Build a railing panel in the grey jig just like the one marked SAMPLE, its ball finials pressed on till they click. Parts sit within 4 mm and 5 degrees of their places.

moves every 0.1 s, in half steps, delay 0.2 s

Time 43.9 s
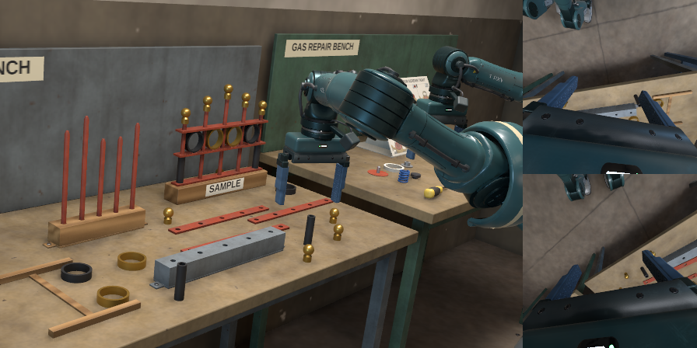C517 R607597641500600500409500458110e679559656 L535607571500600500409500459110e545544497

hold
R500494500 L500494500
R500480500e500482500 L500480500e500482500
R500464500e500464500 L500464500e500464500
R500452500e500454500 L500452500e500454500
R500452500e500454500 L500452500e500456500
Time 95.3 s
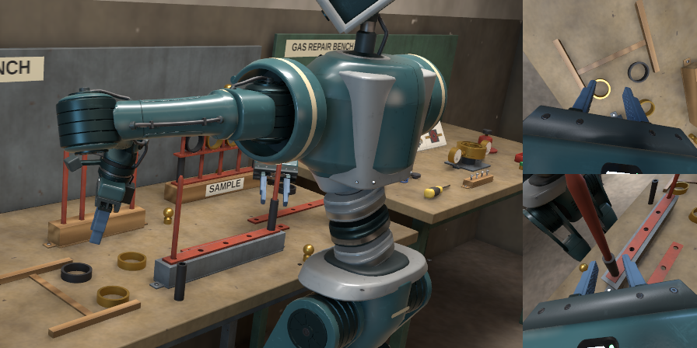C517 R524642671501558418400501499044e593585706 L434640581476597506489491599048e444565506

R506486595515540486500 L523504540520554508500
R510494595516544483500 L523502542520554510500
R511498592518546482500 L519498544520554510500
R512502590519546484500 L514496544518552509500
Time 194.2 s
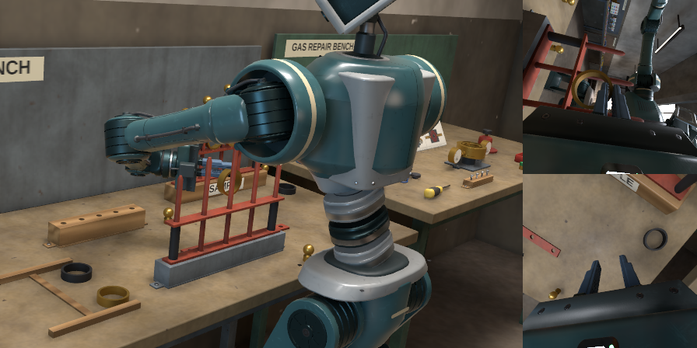C517 R543640756475597499496500600035e610573705 L498620652600499506499400498008e445590581

L525504477
L523504478
L517508485
L509510491
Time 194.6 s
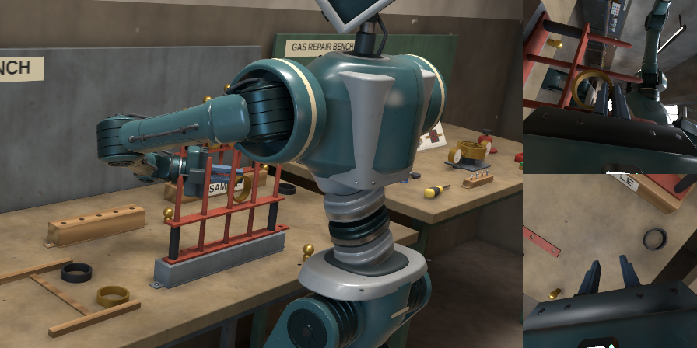C517 R543640756475597499496500600035e610573705 L503621647600500506500400498008e443590576

hold
L500502500
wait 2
L500502500500500500518
hold
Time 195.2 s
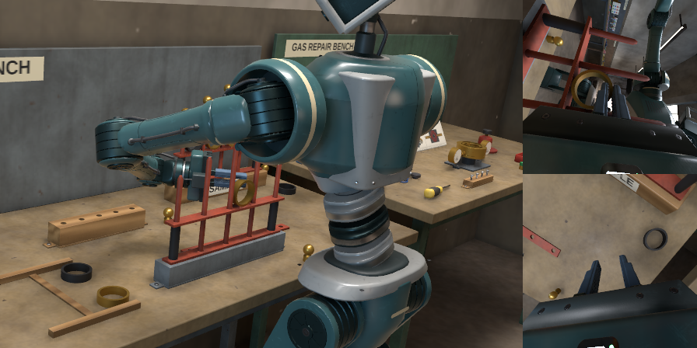C517 R543640756475597499496500600035e610573705 L504622646600499506499400498008e443591576

hold
hold
hold
hold
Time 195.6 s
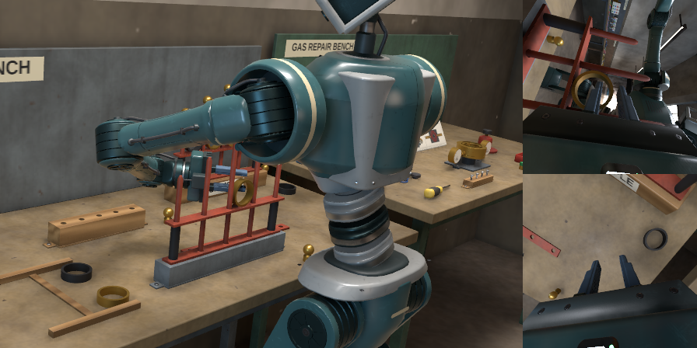C517 R543640756475597499496500600035e610573705 L504623646600499506499400498026e443591576

hold
L471500499500500500508
L440500495501500502500
L424502494504500503500
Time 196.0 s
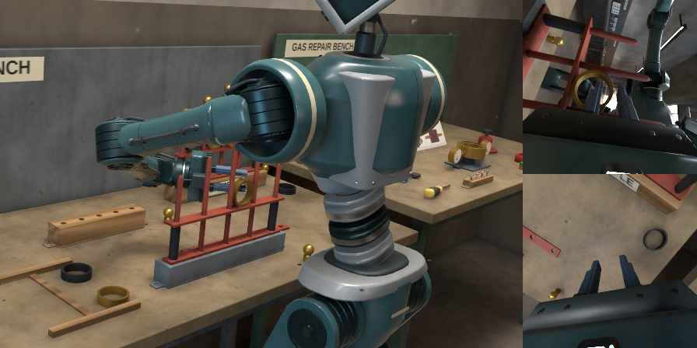C517 R543640756475597499496500600035e610573705 L502623646600499506500400498031e443591575

L424506490506500508500
L418518473516500519500
L414530455525500530500e477472462
L414540441533500537500e473472449
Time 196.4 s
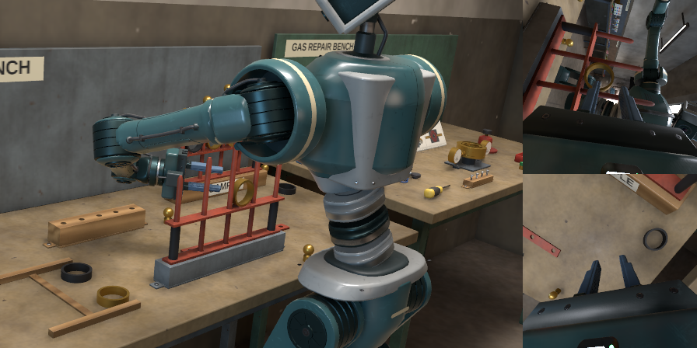C517 R543640756475597499496500600035e610573705 L485624643600506507507401492034e441589573

L416544436535500541500e474472437
L420548434536500543500
L421548433536500543500
L422550431536502543500
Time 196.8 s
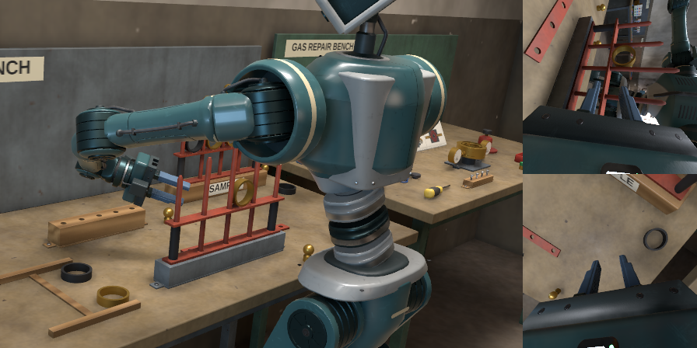C517 R543640756475597499496500600035e610573705 L467634631594533513535412467034e435583560

L422548431536502543500
L423548433536500543500
L423546433538500542500
L423546433536500543500e509486422
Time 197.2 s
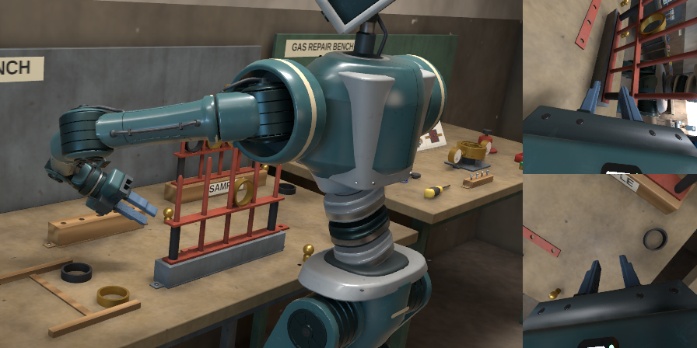C517 R543640756475597499496500600035e610573705 L450644616579555525559439447034e434580542

L423546433535500541500
L421544433534500539500
L420542434533500537500
L428534443526500532500
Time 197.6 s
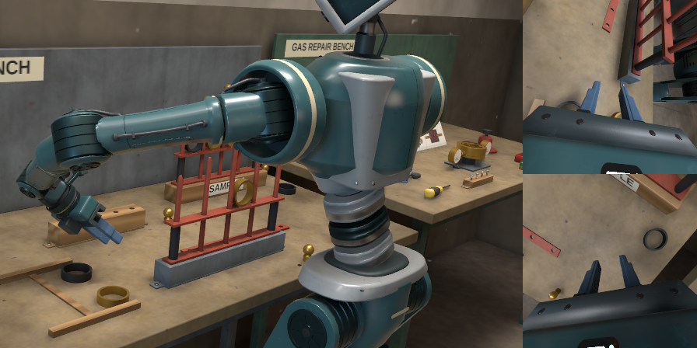C517 R543640756475597499496500600035e610573705 L433654602560568542572476435034e437579526

L443528456520500524500
L468516475511500515500
L486508489505500506500
hold
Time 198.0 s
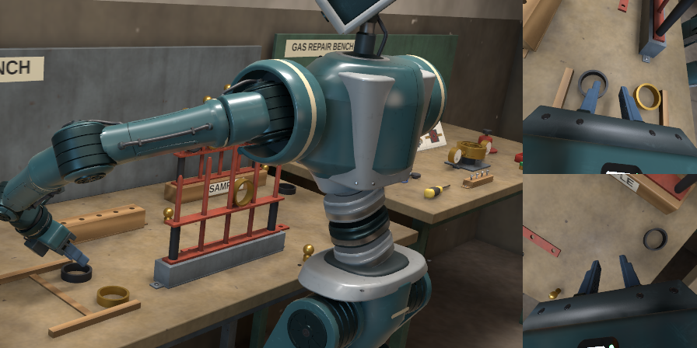C517 R543640756475597499496500600035e610573705 L420660593547570553575500433034e439580519

L500500500501500502500
hold
hold
hold
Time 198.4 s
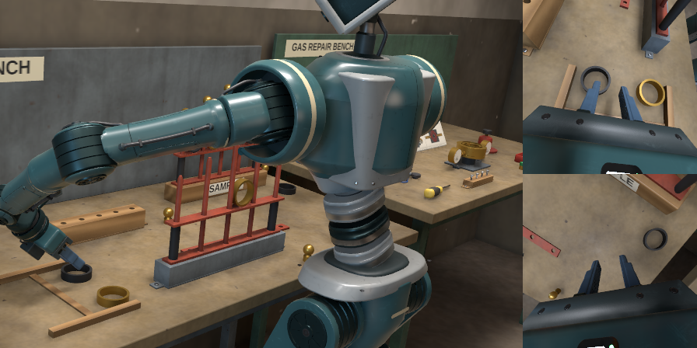C517 R543640756475597499496500600035e610573705 L420660592546570554575502433034e439580519

L509518509
L516534519499498498500
L520540524
L518538520
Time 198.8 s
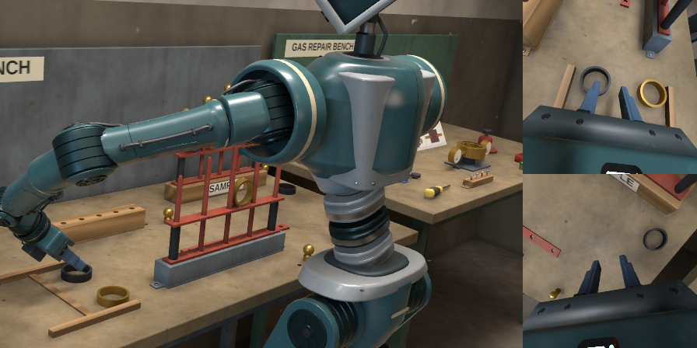C517 R543640756475597499496500600035e610573705 L422663594547570554575501434034e439582521

L515532517
L512524512
L505512506
hold
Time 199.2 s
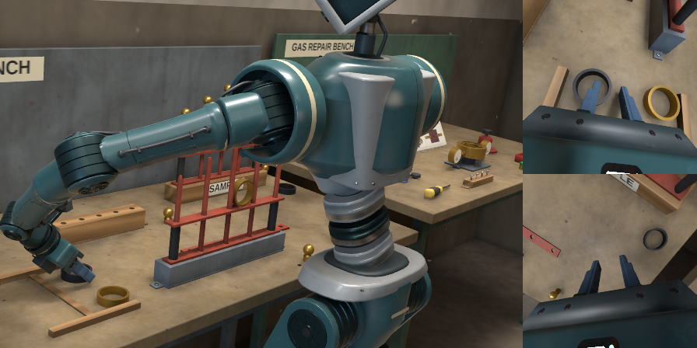C517 R543640756475597499496500600035e610573705 L425670598547570554575501434034e439586524

L500500500
hold
L500500500500500500466
hold
hold
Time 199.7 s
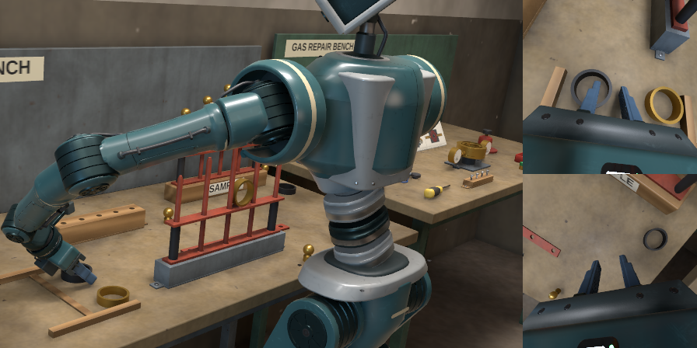C517 R543640756475597499496500600035e610573705 L425671598547570554575501434033e439587524

hold
hold
hold
hold
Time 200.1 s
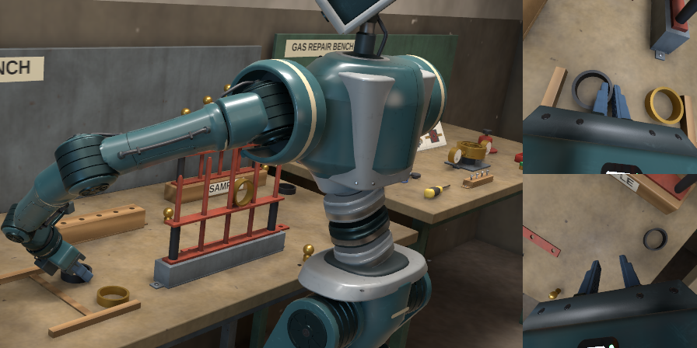C517 R543640756475597499496500600035e610573705 L425671598547570554575501434009e439587524

hold
L503474501496500497500
L506448504492500493500
L519430513481496483500e488458499
L536430520469494473500e485460514
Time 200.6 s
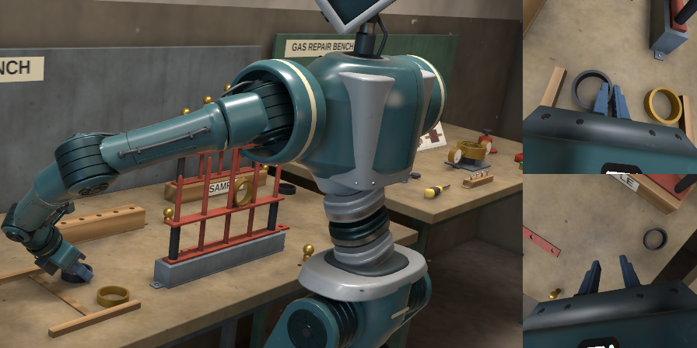C517 R543640756475597499496500600035e610573705 L426667598548570553575498434008e439584523

L544434528462494467500e482470531
L548442530460494464500
L550448531460494464500
L552452530459492464500
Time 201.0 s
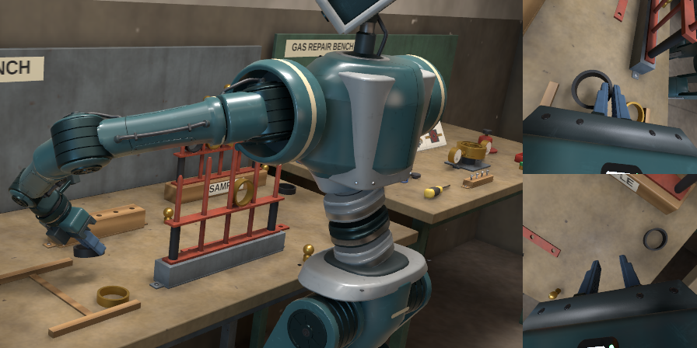C517 R543640756475597499496500600035e610573705 L434653603560570538574468441008e435577528

L551454533459492464500
L552454535460492464500
L553454537460492464500
L553454537460494464500
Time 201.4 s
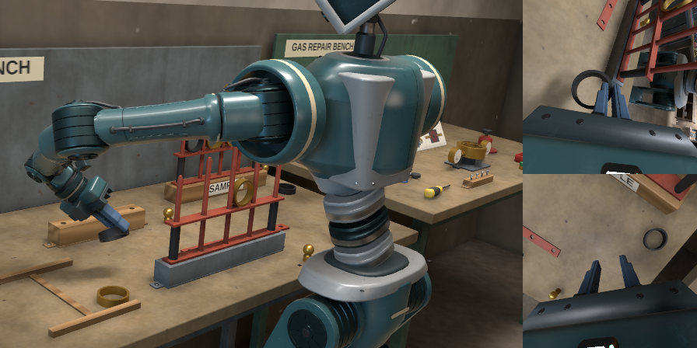C517 R543640756475597499496500600035e610573705 L445643609576561521564434460008e433576539

L551452538460494464500e498500556
L551452538460492464500e500498551
L554448538459492464500
L554448538461492465500
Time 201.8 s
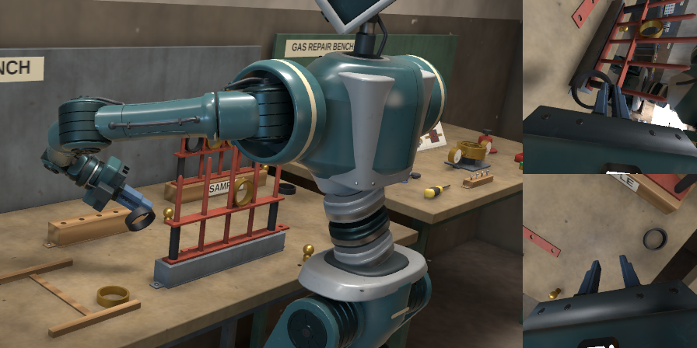C517 R543640756475597499496500600035e610573705 L457633617590543509544411486008e433576551

L547452537466494472500
L536460529474496477500
L522472518484496485500
L511488508494498492500
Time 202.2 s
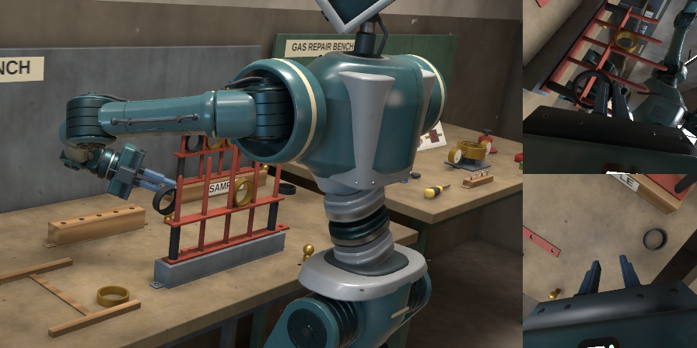C517 R543640756475597499496500600035e610573705 L467622625597523505522403514008e434577558

hold
L500500500
L500498500
hold
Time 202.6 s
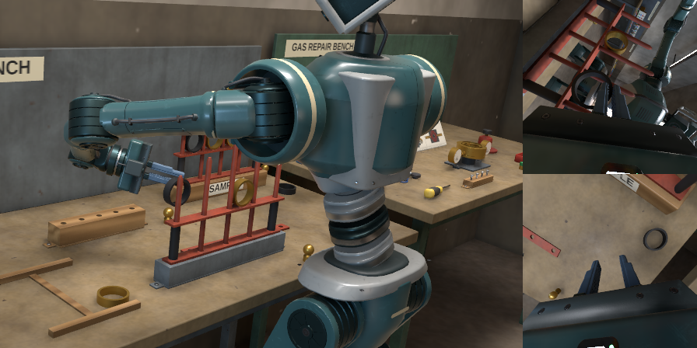C517 R543640756475597499496500600035e610573705 L470620626598518505517403519008e434578559

hold
hold
L515504489
L527508478501502502500
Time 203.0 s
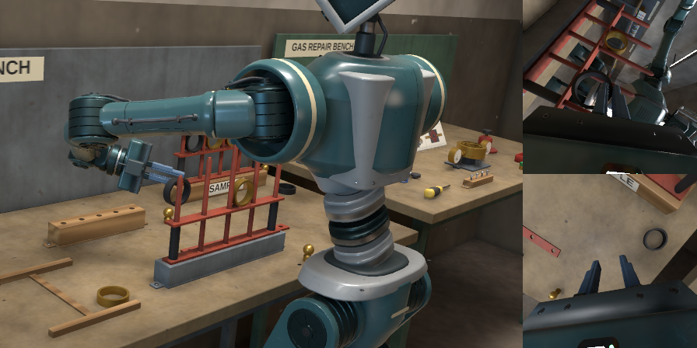C517 R543640756475597499496500600035e610573705 L470620626598518505517403519008e434577559

L530508475
L526504476
L525504477
L524504480
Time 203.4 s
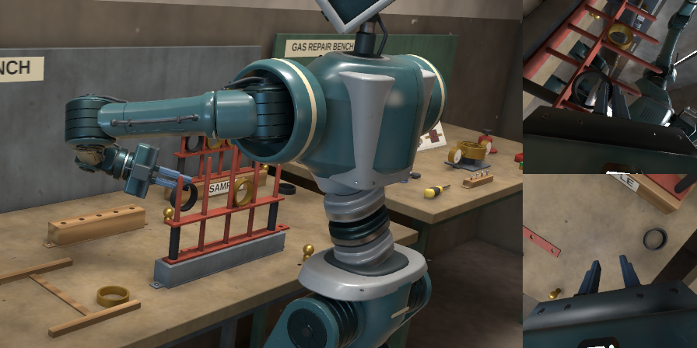C517 R543640756475597499496500600035e610573705 L475621621598519504518403518008e433577554

L515506486
L507510492
L503508496
Le498494505
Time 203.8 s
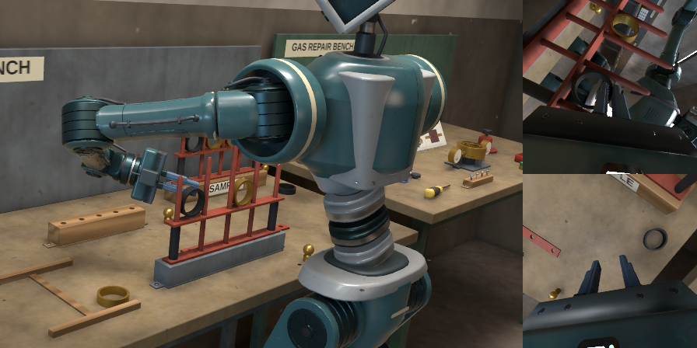C517 R543640756475597499496500600035e610573705 L479623618598519504518403518008e433578550

hold
hold
L500500500501500502518
hold
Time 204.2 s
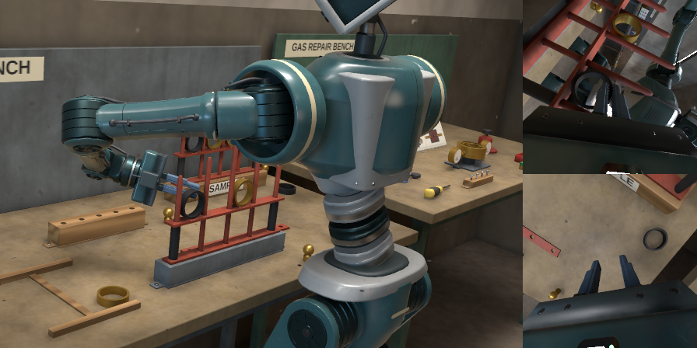C517 R543640756475597499496500600035e610573705 L479623618598519504518403518008e433577551

L500500500500500500500
hold
hold
hold
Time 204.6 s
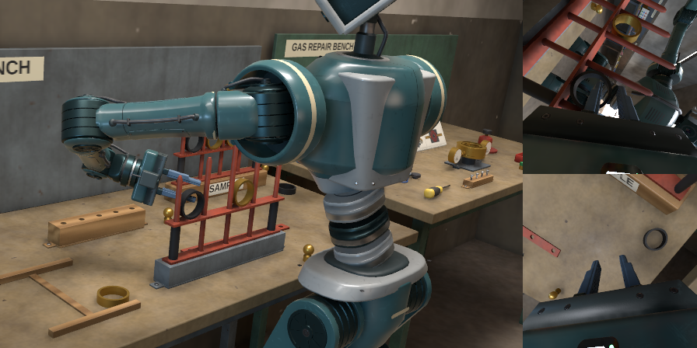C517 R543640756475597499496500600035e610573705 L479623618598519504518403518026e433577551

R488518517504512509500 L472494498
R475536536506526517500 L445490497
R468544553508538525500 L430488498
R468542562509544529500 L430490493501500502500
R481542562510546531500 L431496477503500510500
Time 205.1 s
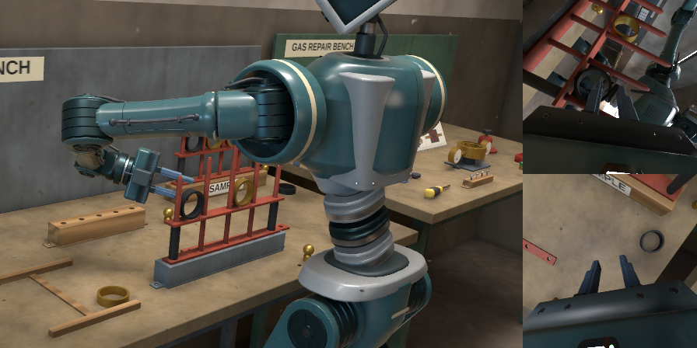C517 R540645761467594505508497600035e608577705 L471622618598519504518403518026e433576552

R495540558513546532500 L434506459503500516500
R505540548513546532500 L438520436505500524500
R509542538512546530500 L445530422505500529500
R509538529511542528500 L452536414506500531500e503474432
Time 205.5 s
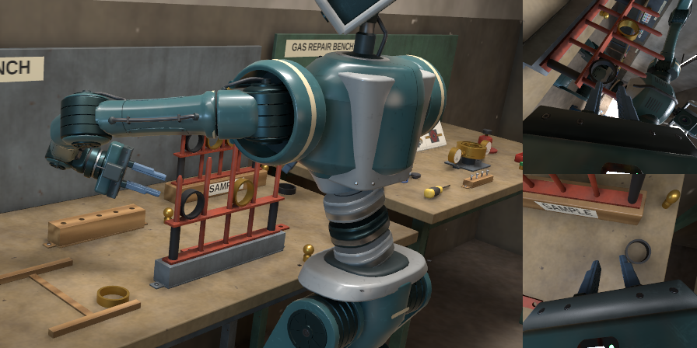C517 R537654774453584527541495591035e608583704 L457622612596528505527405516026e432574546

R505532520509534523500 L455538411507500532500
R503520512505522515500 L457536410507500532500
R503508505 L458536413506500531500
R501504502 L462530425503500525500
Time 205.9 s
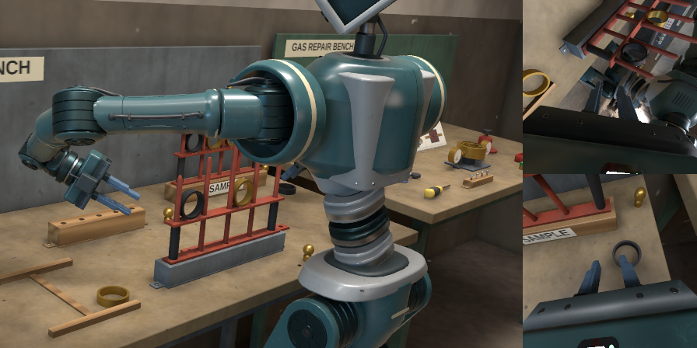C517 R538661779449572546565498576035e609586703 L446630594587549508548413512026e434569530

R500502500500502500500 L468522442502500519500
L481512469
L493504490
hold
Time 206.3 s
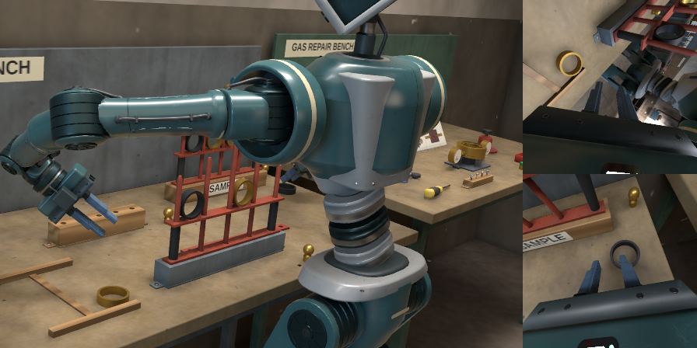C517 R539662780448571548567499574035e609587703 L439635580578562510561421509026e436568522

hold
hold
R490516511
R481532520500498500500
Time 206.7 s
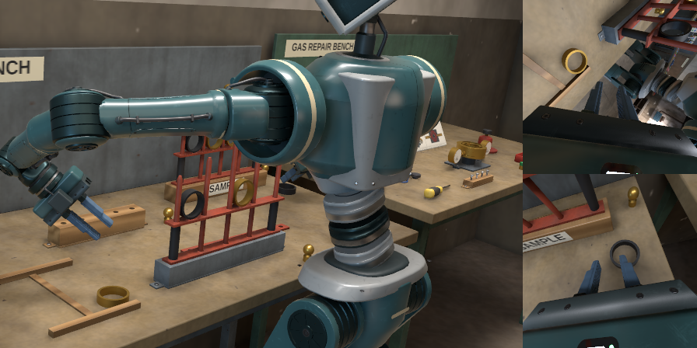C517 R539662780449571548568499574035e609586703 L438636579577563510562422509026e436568521

R478542519
R483540519502500499500
R483532515
R487524511
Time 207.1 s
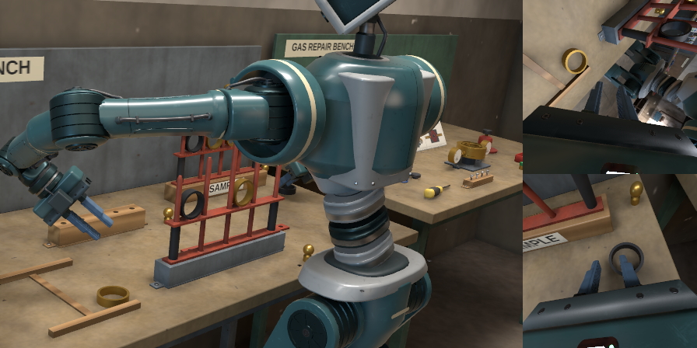C517 R535670784448571547567499574035e599595702 L438636579577563510562422509026e436568521

R494514505
hold
hold
hold
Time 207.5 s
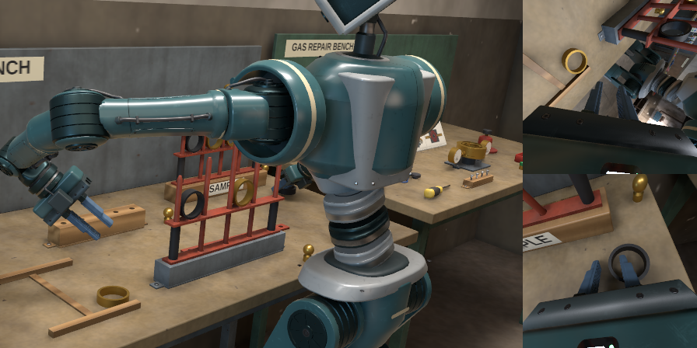C517 R533673785449571548567499574035e594598701 L438636579577563510562422509026e436568521

R500500500500500500466
hold
hold
hold
R500500500
